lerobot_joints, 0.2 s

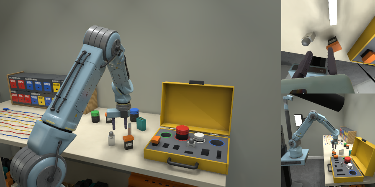R joints 20 34 26 106 -34 52 155, 553 -13 103, 0 0 -100, 46 -89 0, 43. Torso joints 490. Base. Camera -336 -465 544, 89 37 -27, 38 -93 -2
{"j1.pos": 20.4, "j2.pos": 34.0, "j3.pos": 26.2, "j4.pos": 105.8, "j5.pos": -34.4, "j6.pos": 52.2, "j7.pos": 155.2, "grip.pos": 59, "t1.pos": 490.0, "forward.pos": 0.0, "left.pos": 0.0, "turn_left.pos": 0.0}

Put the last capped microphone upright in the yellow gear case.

{"j1.pos": 16.4, "j2.pos": 34.2, "j3.pos": 26.8, "j4.pos": 106.1, "j5.pos": -34.3, "j6.pos": 51.7, "j7.pos": 156.5, "grip.pos": 59, "t1.pos": 489.9, "forward.pos": 0.0, "left.pos": 0.0, "turn_left.pos": 0.0}
